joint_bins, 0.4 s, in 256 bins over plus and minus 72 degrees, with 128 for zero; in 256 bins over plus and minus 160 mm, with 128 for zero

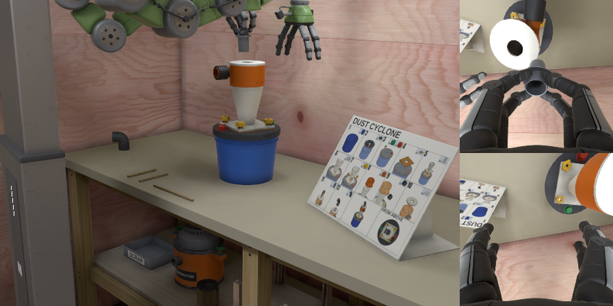R joints -6 64 31 18 60 -147 -27, 695 -131 436, 1 2 -100, -4 100 2, 126, tips 18 -75 147, 18 74 146, -18 73 147, -18 -74 147. L joints -12 38 78 10 65 -154 -9, 629 84 503, 19 -4 -98, -6 100 -5, 11, tips 19 13 146, 18 -14 146, -18 -14 146, -18 13 145. Torso joints 820. Base. Camera -430 -1506 594, 52 81 -27, 84 -53 0

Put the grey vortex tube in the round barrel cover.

129 130 124 130 126 130 126 255 128 128 128 128 128 128 128 128 128 128 128 128 116 120 140 122 130 124 130 0 128 128 128 128 128 128 128 128 128 128 128 128 128 128 128 128
